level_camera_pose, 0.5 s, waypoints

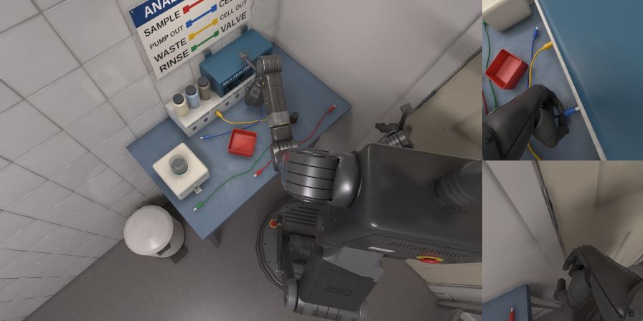R 511 828 475, -18 71 68, 98 17 8, 9, tips 17 30 106, 18 64 107, 6 44 74, -10 40 66, -22 39 60. L 66 934 665, 19 86 48, 57 -49 66, 0, tips 16 -38 106, 19 -52 108, 6 -45 63, -10 -43 56, -22 -41 51. Base. Camera 958, 1 93 38, 100 -1 0
R628707369482571568598517508009t500500500i500500500m500500500r500500500l500500500 L516733416519586548557451566000t500500500i500500500m500500500r500500500l500500500 B500500500

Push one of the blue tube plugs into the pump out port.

R628707369482571568598518508009i500501499r500500499 L515732417519585549557450565000t505476482i506522481m500500502r500500501 B500500501
